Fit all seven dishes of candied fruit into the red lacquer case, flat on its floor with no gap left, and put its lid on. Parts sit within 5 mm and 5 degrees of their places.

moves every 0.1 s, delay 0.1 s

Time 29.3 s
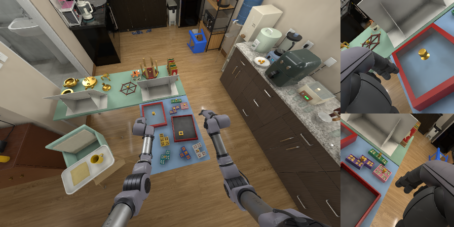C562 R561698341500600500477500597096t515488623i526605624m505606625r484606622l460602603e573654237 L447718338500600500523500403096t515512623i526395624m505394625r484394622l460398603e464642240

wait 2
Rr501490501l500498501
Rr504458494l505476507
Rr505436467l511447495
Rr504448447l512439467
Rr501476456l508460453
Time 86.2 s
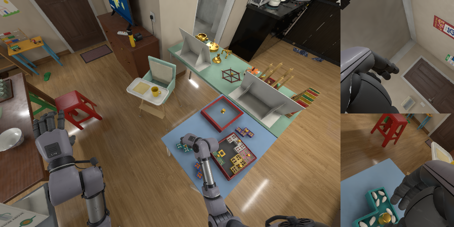C562 R527701295500600500418500557029t515525625i522569625m505569625r489541566l473537559e551655203 L397605291449546573505586449096t515512623i526395624m505394625r484394622l460398603e436655183

R498514499t500506500m500495500
R500514500t500505500i500496500m500495500
R501510500t500505500i500496500m500495500
Rt500505500i500496500m500495500
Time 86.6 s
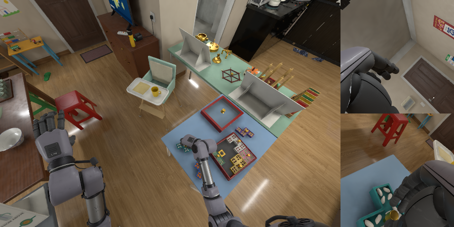C562 R527707294500600500418500557017t515531625i522564625m505563625r489541566l473537559e552655203 L397605291449546573505586449096t515512623i526395624m505394625r484394622l460398603e436655183

Rt500505500i500496500m500495500
Rt500499500i500495500m500495500
Ri500496500m500495500
Ri500499500m500497500
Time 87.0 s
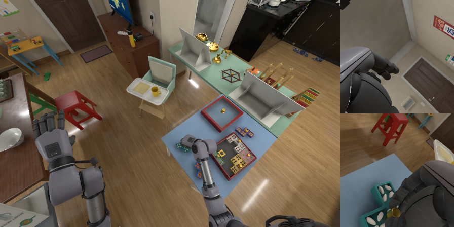C562 R527707294500600500418500557011t515532625i522559625m505558626r489541566l473537559e552655203 L397605291449546573505586449096t515512623i526395624m505394625r484394622l460398603e436655183

Rt501512497i500497499m500497498r500500499
Rt502522493i499493497m500493496r500500497l500500498
hold
Rt502516495i499492497r500500497l500500497
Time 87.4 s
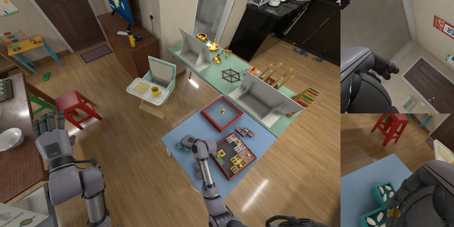C562 R527707294500600500418500557007t515536624i522559625m505557625r489541563l473537557e552655203 L397605291449546573505586449096t515512623i526395624m505394625r484394622l460398603e436655183

Rt502517494i499491497m500492496r500500497
Rl500500498
Rt502518493i499490496r500500497l500500498
R500499500m500491495r500501497l500500498
R500492500t502519493l500501498
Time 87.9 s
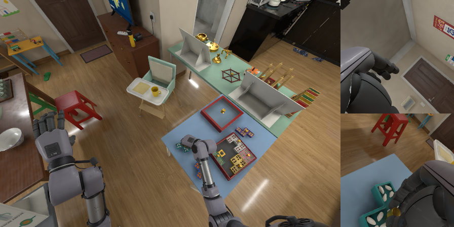C562 R527707294500600500418500557007t515536624i522559625m505557625r489541560l473537555e552655203 L397605291449546573505586449096t515512623i526395624m505394625r484394622l460398603e436655183

R501482499r500501497l500501498
R506471497500503500500t502520493r500501498l500501498
R513463494500508500500t502521492i499489496m500490495l500501498
R528467488500516500500t503523490i499488495m500489494r500501499
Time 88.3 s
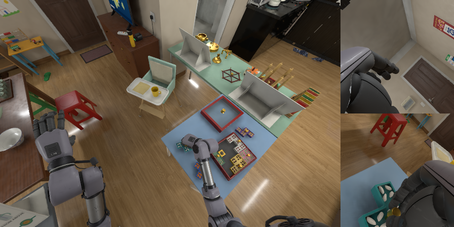C562 R528698293500600500420500560007t515536624i522559625m505557625r488542556l473539552e552655200 L397605291449546573505586449096t515512623i526395624m505394625r484394622l460398603e436655183

R542476482500524500500i499487495l500501499
R552488476500529500500l500501499
R555495474500531500500t503523491
R555499475501531500500
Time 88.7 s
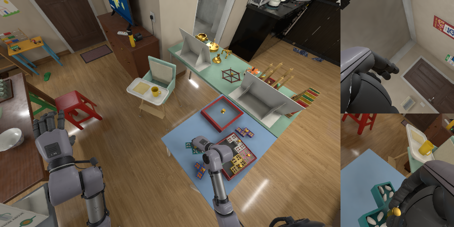C562 R546689285500600500446500584007t515536624i522559625m505557625r488543556l472540551e568650184 L397605291450546573505586449096t515512623i526395624m505394625r484394622l460398603e436654182

R556500475501532500500
R556501475501532500500
R556500475501532499500
R556500475501531499500
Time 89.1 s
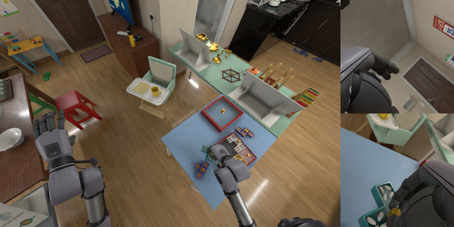C562 R569689275499600501489499599007t515536624i522559625m505557625r488543556l472540551e592636169 L397605291450546573505586449096t515512623i526395624m505394625r484394622l460398603e436654182

R555501476501531499500
R550506478501528499500
R540512483501523499500
R525516489500514499500
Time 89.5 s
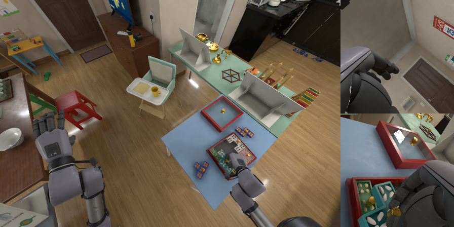C562 R591690265500600502531498595007t515536624i522559625m505557625r488543556l472540551e612619167 L397605291450546573505586449096t515512623i526395624m505394625r484394622l460398603e436654182

R512516494500507499500
R504510498
R501504500
hold
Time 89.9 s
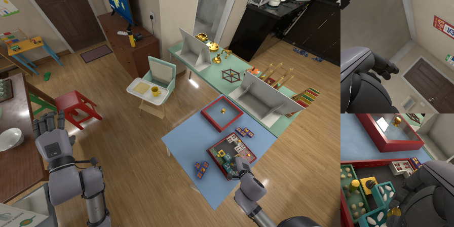C562 R595695263501600503540497592007t515536624i522559625m505557625r488543556l472540551e611620166 L397605291449546573505586449096t515512623i526395624m505394625r484394622l460398603e436655183

hold
hold
R500501499499500500500
R500504499
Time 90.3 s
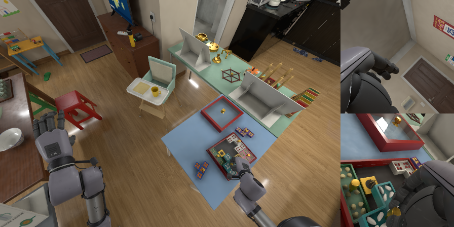C562 R596696263501600502540498592007t515536624i522559625m505557625r488543556l472540551e611620166 L397605291449546573505586449096t515512623i526395624m505394625r484394622l460398603e436655183

R500505499499500500500
R500504499499500500500
R501502500
R501503500
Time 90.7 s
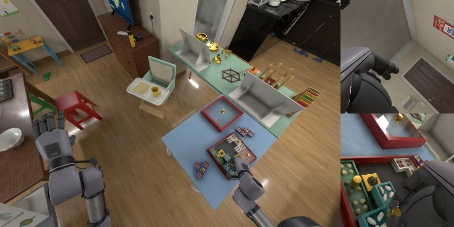C562 R596698262501600501540499592007t515536624i522559625m505557625r488543556l472540551e610621166 L397605291449546573505586449096t515512623i526395624m505394625r484394622l460398603e436655183

R500504500
R500503500
R500502499
R501503499
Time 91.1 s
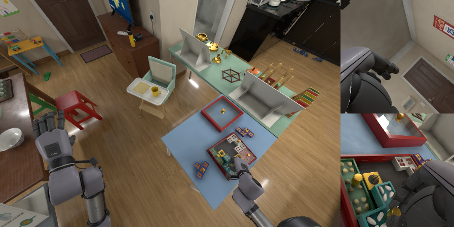C562 R596699262501600501540499592007t515536624i522559625m505557625r488543556l472540551e609622166 L397605291449546573505586449096t515512623i526395624m505394625r484394622l460398603e436655183

R500505499
R500505500
R500505500
R500505500
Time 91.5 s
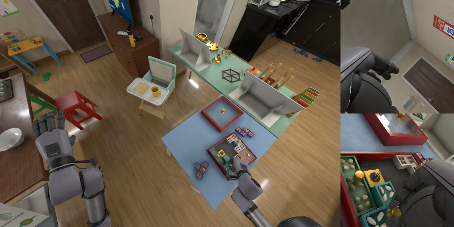C562 R596701262501600501540499592007t515536624i522559625m505557625r488543556l472540551e607623166 L397605291449546573505586449096t515512623i526395624m505394625r484394622l460398603e436655183

R499506499
R499506499
R499505499
R500505499
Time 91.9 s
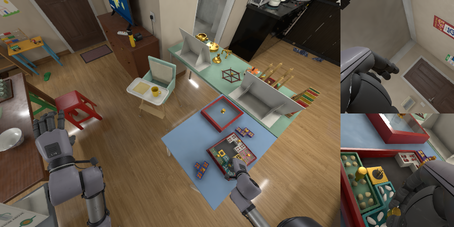C562 R595704262501600501540499592007t515536624i522559625m505557625r488543556l472540551e605625165 L397605291449546573505586449096t515512623i526395624m505394625r484394622l460398603e436655183

R500504499
hold
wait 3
R500501499t502516494i499490496m500492496
Rt501505499i500497499m500498499
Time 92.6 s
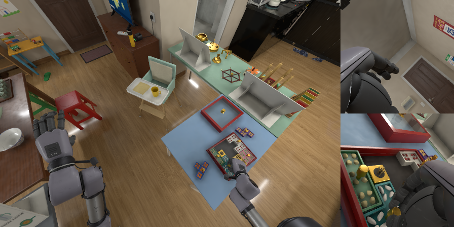C562 R595705262501600501540499592007t515536624i522559625m505557625r488543556l472540551e604625165 L397605291449546573505586449096t515512623i526395624m505394625r484394622l460398603e436655183

R500500499t500499500i500501500m500501500
R500497500
R500491500t500499500m500501500
R499484500i500500499
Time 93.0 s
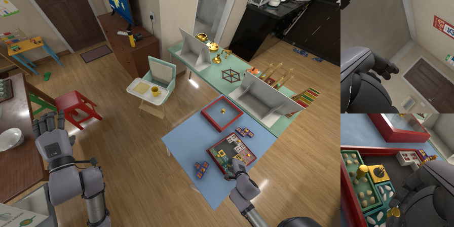C562 R595703261501600501540499592011t515534624i522561625m505559625r488543556l472540551e605624165 L397605291449546573505586449096t515512623i526395624m505394625r484394622l460398603e436655183

R498481500500496500500t500497500i500503500m500503500
R495483499500491500500t500493500i501507500m500507500r500499503l500499503
R491490498500483500500t500491500i501509501m500509500r500498506l500499504
R486496498500477500500i501506500r500498507l500499504
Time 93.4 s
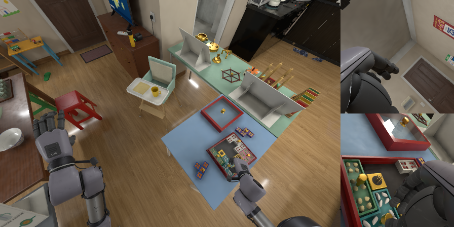C562 R593697261501600501528499596022t515529624i522567625m505565625r488542558l473539553e611618165 L397605291450546573505586449096t515512623i526395624m505394625r484394622l460398603e436655183

R482499498500471500500i500502500r500498506l500499505
R481500498499469501500r500499504l500499504
R481500497499468501500r500500503l500499504
R481500497500468500500r500500502
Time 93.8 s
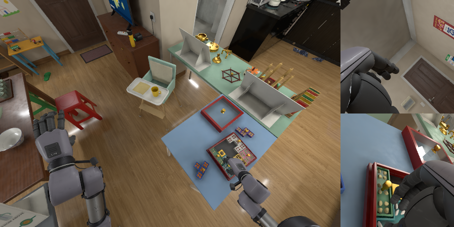C562 R586697260501600500485500599028t515525624i522569625m505568625r489540565l473538558e617614168 L397605291449546573505586449096t515512623i526395624m505394625r484394622l460398603e436655183

R480500497500468500500
R480500498500468501500
R481500498499468501500
R481500498499468501500
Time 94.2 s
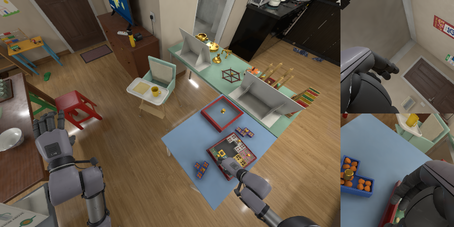C562 R577697259501600501441500581029t515525624i522569625m505568625r489540566l473538559e623612174 L397605291449546573505586449096t515512623i526395624m505394625r484394622l460398603e436655183

R481500498499469500500
R481500498499468500500
R480500497499468501500
R480499497499468501500
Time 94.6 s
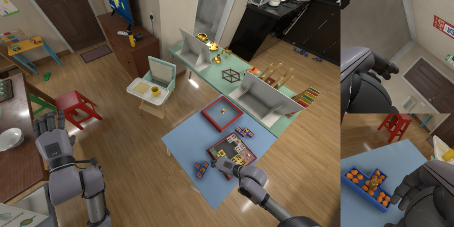C562 R569697258501600501412500547029t515525624i522569625m505568625r489540566l473538559e627615183 L397605291449546573505586449096t515512623i526395624m505394625r484394622l460398603e436655183

R480499497499468501500
R480500498499467500500
R480500498499467500500
R480501497499468500500
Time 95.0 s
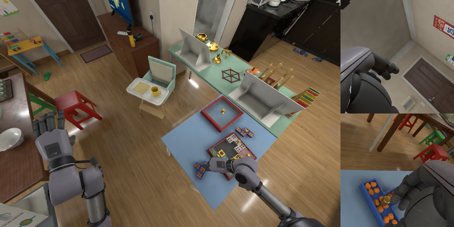C562 R561697257501600501400501501029t515525624i522569625m505568625r489540566l473538559e619628188 L397605291449546573505586449096t515512623i526395624m505394625r484394622l460398603e436655183

R482503497499470500500
R483505498498472500500
R486508499498478500500
R491509499499486500500
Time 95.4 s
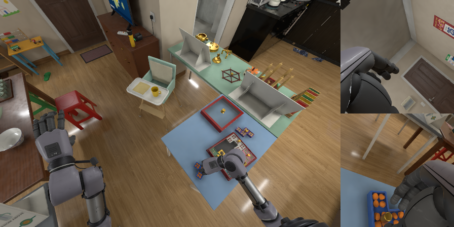C562 R554699256500600500407500463029t515525624i522569625m505568625r489540566l473538559e599643192 L397605291449546573505586449096t515512623i526395624m505394625r484394622l460398603e436655183

R496507499
R499503500499498499500
hold
hold
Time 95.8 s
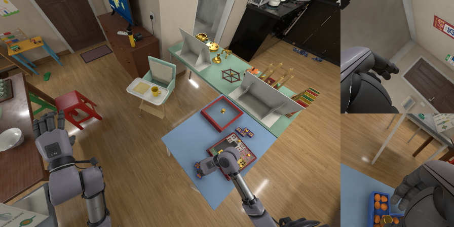C562 R553701256500600500410500457029t515525624i522569625m505568625r489540566l473538559e594646192 L397605291449546573505586449096t515512623i526395624m505394625r484394622l460398603e436655183

R501504501t500501500i500499500m500498500
R501509502t500505500i500496500m500495500
R500514502
R500515501t500504500i500496500m500495500
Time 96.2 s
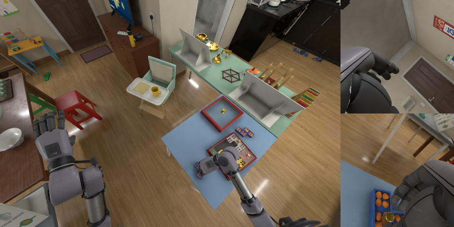C562 R553704256500600499409500458022t515529624i522566625m505565625r489540566l473538559e592647193 L397605291449546573505586449096t515512623i526395624m505394625r484394622l460398603e436655183

R500510500501500500500t500504500i500496500m500495500
Rt500504500i500496500m500495500
Ri500496500m500495500
Rt500504500i500496500m500495500
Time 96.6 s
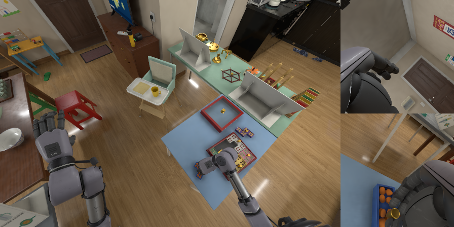C562 R553707256500600500409501458013t515532624i522561625m505559625r489540566l473538559e591647192 L397605291449546573505586449096t515512623i526395624m505394625r484394622l460398603e436655183

Rt500499500i500496500m500495500
Rt500499500i500496500m500495500
Rt501506498i500498499m500498498
Rt502517495i500495498m500495497r500500498l500500498
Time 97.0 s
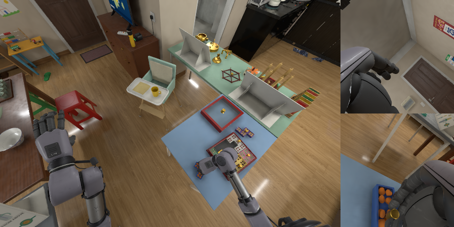C562 R553707256500600500409501458010t515532625i521558625m505555626r489540566l473538559e591647192 L397605291449546573505586449096t515512623i526395624m505394625r484394622l460398603e436655183

Rt503526490i499491496m500492494r500500497
Rt502526490i499489496m500490495l500500497
Rt502524490i499487495m500489494r500500497
Rt502523491r500500497l500500498
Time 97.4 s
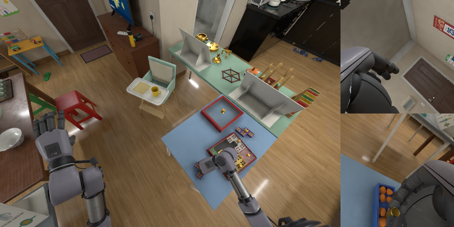C562 R553707256500600500409500458006t515536624i522559625m505555625r489540563l473538556e591647192 L397605291449546573505586449096t515512623i526395624m505394625r484394622l460398603e436655183

Rl500500498
R500499500r500500497l500500498
R500492500
R501483500r500501497l500501498
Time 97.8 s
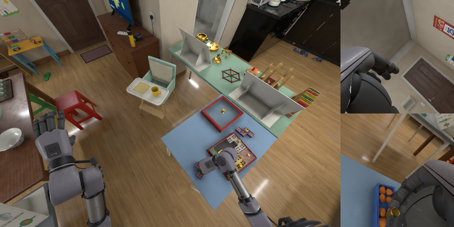C562 R553705256500600500409500458006t515536624i522559625m505555625r489540559l473538554e591647192 L397605291449546573505586449096t515512623i526395624m505394625r484394622l460398603e436655183

R502471502500504500500
R504462504500509501500
R507467506500516501500m500489495r500501499l500501498
R510477509500524501500
